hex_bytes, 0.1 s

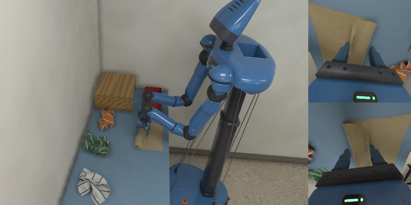R 34 1327 1589, -8 100 0, 100 8 -2, 59. L 29 1328 1439, -7 100 1, -100 -7 3, 59. Base. Camera 2245, 5 59 81, 100 -9 0

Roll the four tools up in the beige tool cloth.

7F97B380372B8037E756B8018468078E58057FE565800800800
